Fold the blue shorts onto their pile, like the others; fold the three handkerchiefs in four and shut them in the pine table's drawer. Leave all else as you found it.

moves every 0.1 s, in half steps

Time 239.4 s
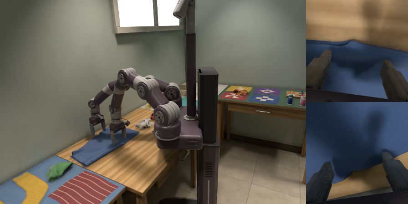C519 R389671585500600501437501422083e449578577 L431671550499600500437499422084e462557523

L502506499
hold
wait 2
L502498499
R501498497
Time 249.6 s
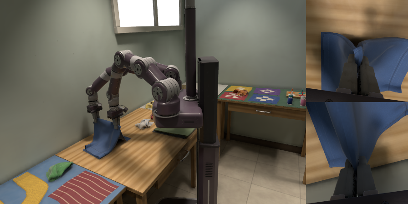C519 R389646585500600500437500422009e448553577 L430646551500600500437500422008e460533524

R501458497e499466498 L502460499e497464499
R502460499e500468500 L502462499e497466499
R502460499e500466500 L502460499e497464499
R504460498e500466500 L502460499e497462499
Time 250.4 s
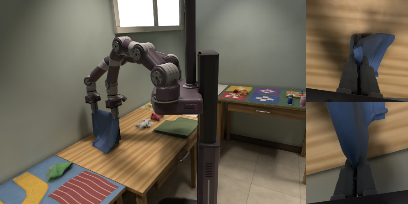C519 R388629585500600500437500422009e448536577 L430629551500600500437500422008e460515524

R503454496e499462498 L504454498e499460498
R503458496e499466498 L504458498e499464498
R502462499e500470500 L501464497e497468499
R502466499e498472501 L501466497e496470500
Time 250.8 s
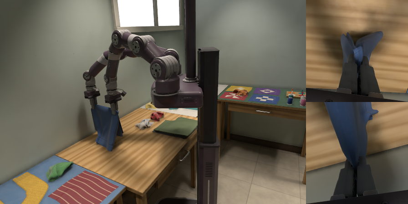C519 R388621585500600500437500422009e448527577 L430621551500600500437500422008e460507524

R502462499e500468500 L502462499e497466499
R504460498e500468500 L502460499e497464499
R504460498e500468500 L504460498e497464499
R503460496e499468498 L503460496e497464499
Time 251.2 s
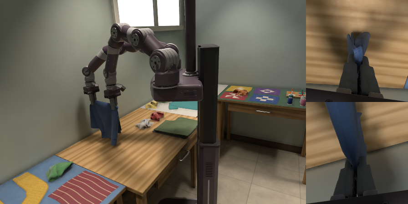C519 R388612585500600500437500422009e448519577 L430612551500600500437500422008e460499524

R501458497e499466498 L501460497e497464499
R502460499e500466500 L502462499e497466499
R504466498e500470500 L504466498e497468499
R504472498e497478499 L504472498e496474502
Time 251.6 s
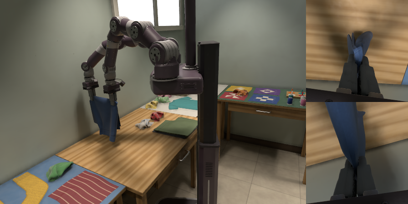C519 R388605585500600500437500422009e448511577 L430605551500600500437500422008e460491525

R504480498e497486499 L503480496e496482500
hold
hold
R501494497 L502496499
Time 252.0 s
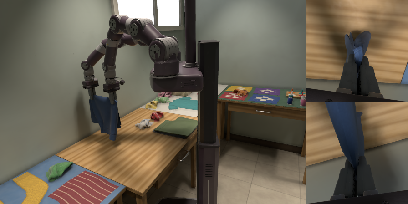C519 R389604585500600500437500422009e447509577 L430604551500600500437500422008e459489525

hold
hold
R504496498
hold
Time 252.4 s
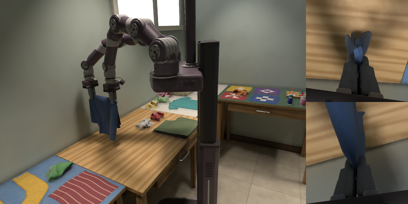C519 R388603585500600500437500422009e447509577 L430604551500600500437500422008e460488525

hold
hold
hold
hold
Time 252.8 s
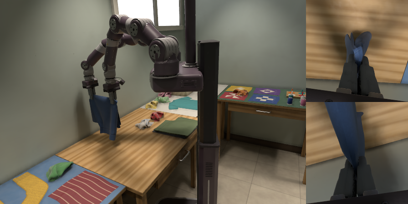C519 R388603585500600500437500422009e447509577 L430604551500600500437500422008e460488525

hold
hold
hold
hold
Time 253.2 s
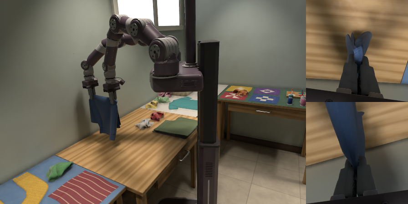C519 R388603585500600500437500422009e447509577 L430604551500600500437500422008e460488525

hold
hold
hold
hold
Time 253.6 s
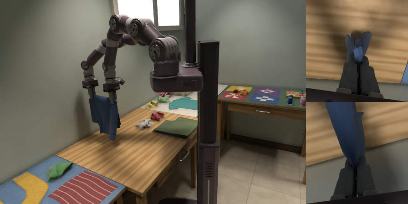C519 R388603585500600500437500422009e447509577 L430604551500600500437500422008e460488525

hold
hold
hold
hold
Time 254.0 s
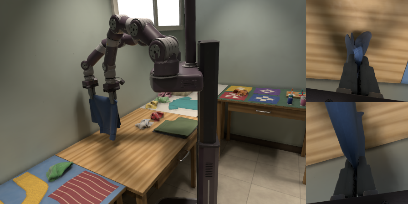C519 R388603585500600500437500422009e447509577 L430604551500600500437500422008e460488525

hold
hold
hold
hold
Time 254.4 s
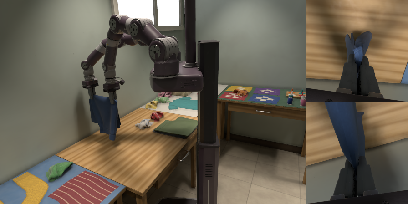C519 R388603585500600500437500422009e447509577 L430604551500600500437500422008e460488525

hold
hold
hold
hold
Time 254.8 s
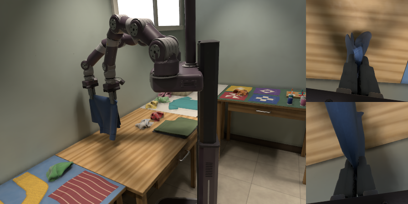C519 R388603585500600500437500422009e447509577 L430604551500600500437500422008e460488525

hold
hold
hold
hold
hold
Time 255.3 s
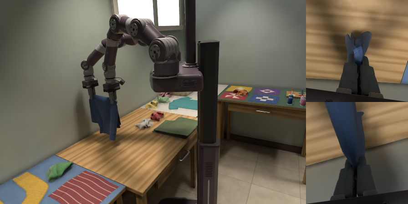C519 R388603585500600500437500422009e447509577 L430604551500600500437500422008e460488525

B496498498
B490495494
R506496499501500502500 B482491490
B474488486
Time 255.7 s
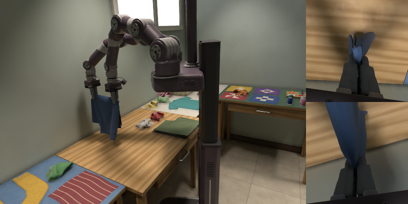C519 R393604588500600500436500424009e453508580 L434604554500600500436500423008e464488527

B466484481
B460481477
L504496500 B454479474
B448476471
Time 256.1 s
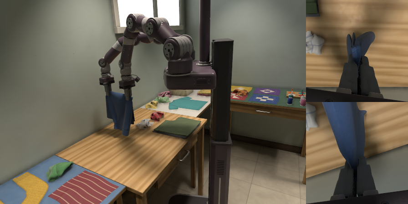C519 R417603603500600500431500428009e475508590 L456604566500600500431500428008e483488537

B444474469
B441473467
B438472465
B437472465
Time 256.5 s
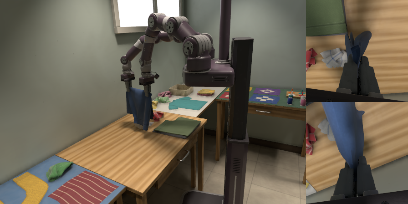C519 R448604619500600500425500434009e510508603 L484604579500600500425500434008e513488549

B437472465
B438472465
B439472466
B442474468
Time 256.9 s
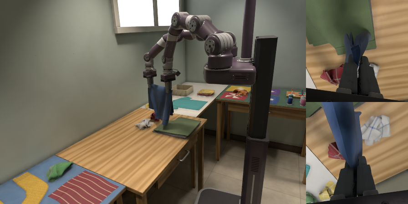C519 R494603636500600500417500444009e548509612 L524603592500600500418499443008e545488558

B447476470
B452478472
B457480476
B464483480
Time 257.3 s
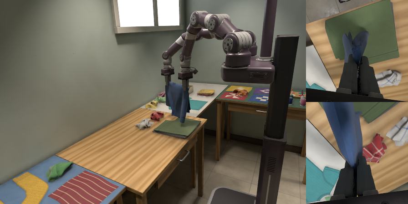C519 R527603645500600500413500451009e579509616 L553603599499600500413499450008e571488563

B471486483
B478490487
B486493492
hold
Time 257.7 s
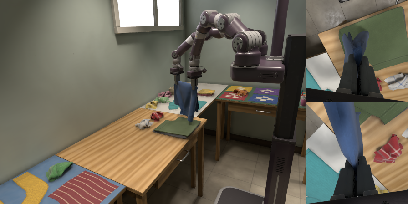C519 R543603649500600500411500454009e593509618 L567603601499600500411499454008e583489565

hold
hold
hold
hold
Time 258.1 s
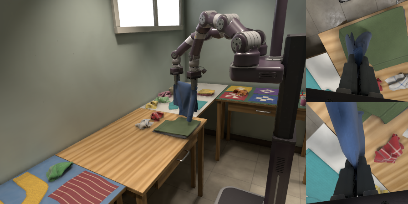C519 R542604649500600500411500454009e593509618 L566604601500600500411500454008e583489565

hold
hold
hold
hold
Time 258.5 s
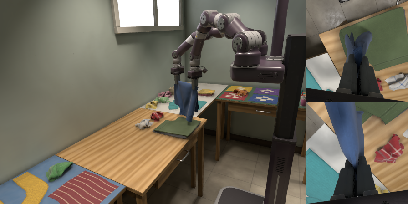C519 R543603649500600500411500454009e593509618 L567603601499600500411499454008e583488565

hold
hold
hold
hold
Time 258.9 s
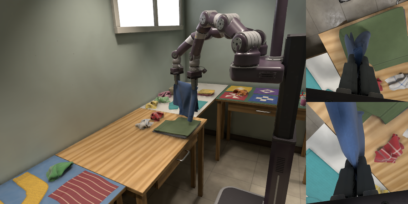C519 R542603649500600500411500454009e593509618 L567604601500600500411500454008e583488565

hold
hold
L501498497
hold
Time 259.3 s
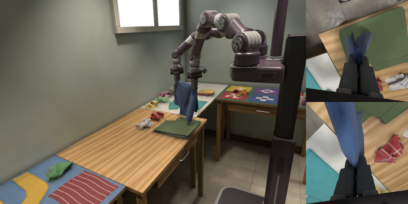C519 R542603649500600500411500454009e593509618 L567604601500600500411500454008e583488565

hold
hold
hold
hold
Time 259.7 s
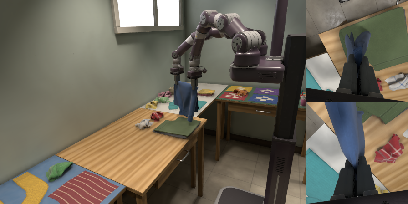C519 R543603649500600500411500454009e593509618 L567604601500600500411500454008e583488565

hold
hold
hold
hold
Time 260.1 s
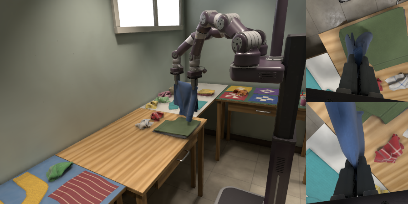C519 R542603649500600500411500454009e593509618 L567604601500600500411500454008e583488565

hold
hold
hold
hold
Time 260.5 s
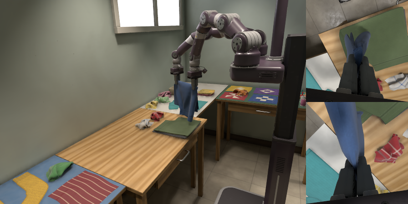C519 R542603649500600500411500454009e593509618 L567604601500600500411500454008e583488565

hold
hold
hold
hold
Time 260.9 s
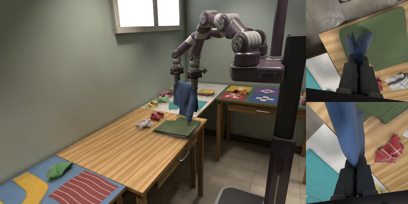C519 R542603649500600500411500454009e593509618 L567604601500600500411500454008e583488565

hold
hold
hold
hold
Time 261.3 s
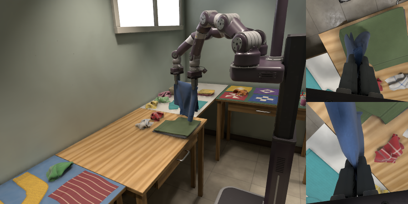C519 R542603649500600500411500454009e593509618 L567604601500600500411500454008e583488565

hold
hold
hold
hold
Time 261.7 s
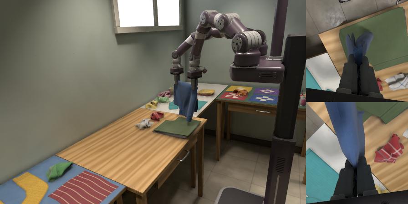C519 R542603649500600500411500454009e593509618 L567604601500600500411500454008e583488565

R504496496501504502500 L496498493501504502500
R506498495499510503500 L489498487499510503500
R508498494497516504500 L480496483498516505500
R508496494498518505500 L473496482498518505500
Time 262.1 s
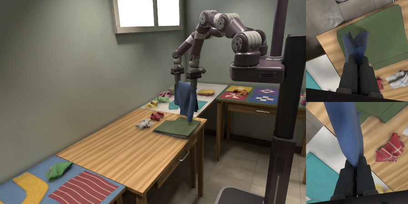C519 R543604648498600499408498461009e594507618 L565604599498600499408498460008e582488564

R507498492498520505500 L469498482498520505500
R505498493498522505500 L468498480499522507500
R504498494498520505500 L466498481499522507500
R502496495497520508500 L467498483499520507500
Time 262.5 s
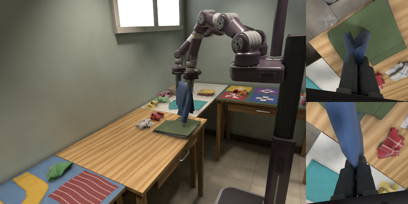C519 R544604648494600499403494475009e595504618 L557604596494600499403493475008e579488563

R502498495497520508500 L466500486497520508500
R500498496499520507500 L464498487499520507500
R500498496499520507500 L463498489499520507500
R497498495499522507500 L459498489500520509500
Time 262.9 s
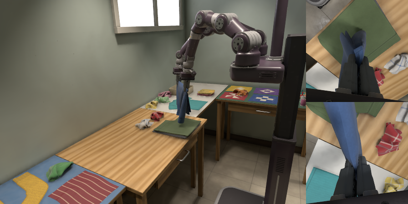C519 R544604647488599499401488490009e596502618 L549604594489599499401489490008e576488561

R496498493499522507500 L458498492500522509500
R496498491501520506500 L456498493500520509500
R496498491502520508500 L455498496500520509500
R494496492502520508500 L455498496502520508500
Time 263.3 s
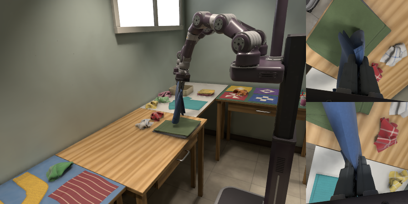C519 R543604646483599501401483504009e597500617 L541604593484599501401484504008e571490559

R492496493499518507500 L454498498502518508500
R487498493499518507500 L453498499502518508500
R486498494502518508500 L453498499503520510500
R486498494502518508500 L452496502503518510500
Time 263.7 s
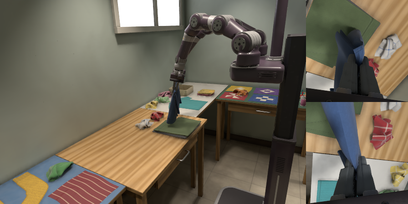C519 R540605645478597504405477519009e596500616 L529605593478597505405477519008e567492557

R484498495502518508500 L454496503502516508500
R484498495502516508500 L453496504502516508500
R482498496504516507500 L453498504502516508500
R480498496504514507500 L453498505504514509500
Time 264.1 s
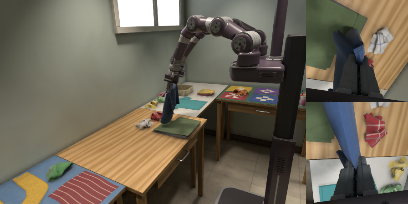C519 R536605644474596508408472529009e595500614 L519605594474596508408473529008e562495556

R478498496502514508500 L456498506504514507500
R476496496502514508500 L454496507504514507500
R476498496504514507500 L454498507504514507500
R475498499504512507500 L454498507504512507500
